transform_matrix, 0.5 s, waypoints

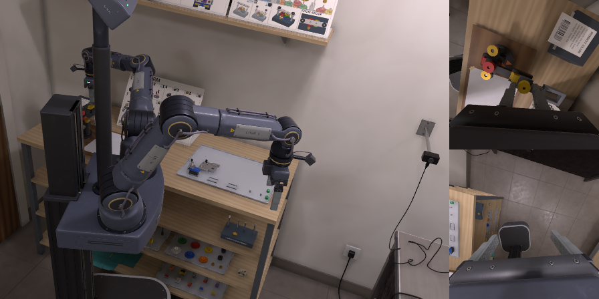R 528 -189 359, 0 0 -100, 0 -100 0, 110. L -246 688 182, 0 0 -100, 7 100 0, 34. Base. Camera 272 -1218 1136, 7 85 -52, 99 -1 13
right matrix: 1.000 -0.001 0.000 0.528 -0.001 -1.000 -0.001 -0.189 0.000 0.001 -1.000 0.359; gripper: 0.110
left matrix: -0.998 0.069 -0.004 -0.246 0.069 0.998 -0.003 0.688 0.004 -0.004 -1.000 0.182; gripper: 0.034
base: 0.000 0.000 0.000

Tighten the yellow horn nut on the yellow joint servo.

right matrix: 1.000 -0.002 0.000 0.528 -0.002 -1.000 -0.001 -0.189 0.000 0.001 -1.000 0.359
left matrix: -0.566 -0.824 0.001 -0.246 -0.824 0.566 -0.006 0.688 0.004 -0.004 -1.000 0.182
base: 0.000 0.000 -0.001
